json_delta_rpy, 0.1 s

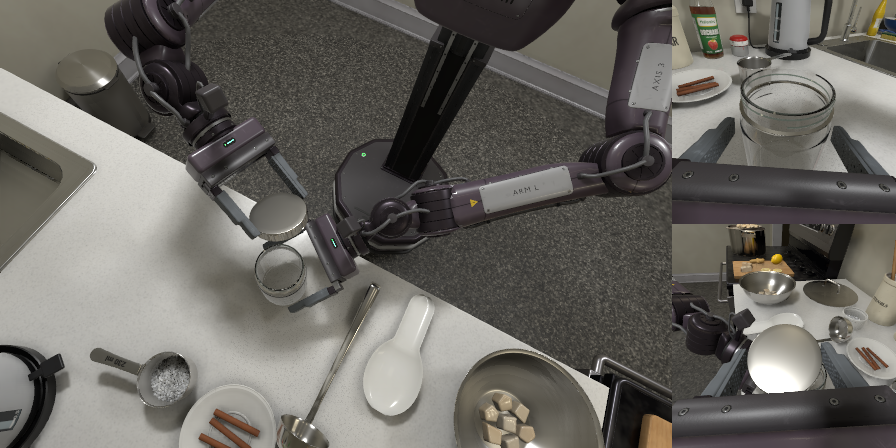R 646 -112 204, 28 88 -39, 96 -24 15, 82. L 696 -81 61, 77 -57 -31, -60 -80 -3, 110. Camera 799 29 652, -36 -12 -92, -47 88 7

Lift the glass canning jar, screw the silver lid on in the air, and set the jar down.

{"right": {"grip": 0.65}, "left": {"position": {"x": 1.7, "y": -1.3, "z": -4.8}, "rotation": {"roll": -0.7, "pitch": -0.2, "yaw": 0.7}}}
